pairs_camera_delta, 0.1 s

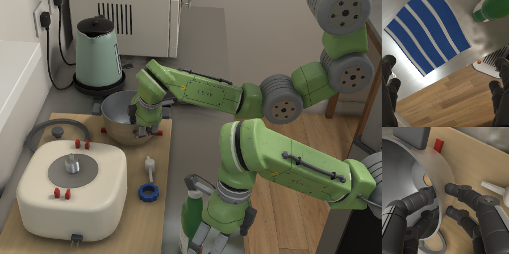R -138 2 1331, -23 45 86, 33 87 -37, 1, tips 18 -10 147, 18 7 147, -18 7 147, -18 -9 148. L 48 228 894, -15 79 60, 56 -43 71, 126, tips 18 74 147, 18 -74 147, -18 -74 147, -18 74 147. Base. Camera 925, 6 -79 -62

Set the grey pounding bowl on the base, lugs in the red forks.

R: position x=-1 y=+1 z=+0 grip=-1 thumb thumb_x=+0 thumb_y=+32 thumb_z=-20 index index_x=+0 index_y=-40 index_z=-31 middle middle_x=+0 middle_y=-38 middle_z=-30 ring ring_x=+0 ring_y=+43 ring_z=-33 | L: position x=+0 y=+0 z=+0 rotation rx=+0.0 ry=+0.0 rz=+0.0 | base forward=+0 left=+0 turn_left=+0.0
